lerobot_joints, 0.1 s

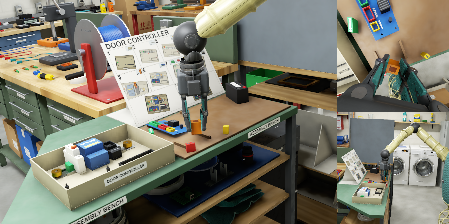R joints 133 28 40 106 -56 -59 -87, 720 -126 73, 1 1 -100, -66 -75 -1, 27. Torso joints 542. Camera -14 570 487, 72 -59 -35, -66 -75 -10
{"j1.pos": 133.2, "j2.pos": 27.6, "j3.pos": 39.9, "j4.pos": 106.4, "j5.pos": -56.3, "j6.pos": -58.5, "j7.pos": -86.7, "grip.pos": 24, "t1.pos": 542.0}

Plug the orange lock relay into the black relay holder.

{"j1.pos": 136.4, "j2.pos": 26.4, "j3.pos": 40.5, "j4.pos": 106.6, "j5.pos": -57.7, "j6.pos": -55.4, "j7.pos": -79.5, "grip.pos": 0, "t1.pos": 541.7}
